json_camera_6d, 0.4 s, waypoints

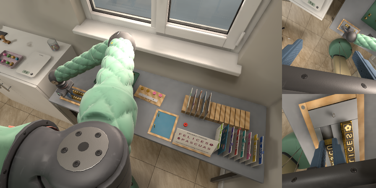R -481 9 1171, 4 52 85, 38 -80 47, 15. L -701 -378 694, 4 52 85, 100 4 -7, 110. Base. Camera 1783, -4 -52 -85
{"right": {"position": [-0.481, 0.009, 1.171], "rotation": [-0.925, -0.302, 0.232, 0.378, -0.799, 0.468], "gripper": 0.015}, "left": {"position": [-0.701, -0.378, 0.694], "rotation": [0.069, -0.853, 0.517, 0.997, 0.037, -0.072], "gripper": 0.110}, "base": [0.000, 0.000, 0.000]}

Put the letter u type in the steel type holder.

{"right": {"position": [-0.479, 0.013, 1.176], "rotation": [-0.925, -0.301, 0.232, 0.377, -0.799, 0.467], "gripper": 0.000}, "left": {"position": [-0.701, -0.378, 0.694], "rotation": [0.069, -0.854, 0.516, 0.997, 0.037, -0.072], "gripper": 0.110}, "base": [0.000, 0.000, 0.000]}
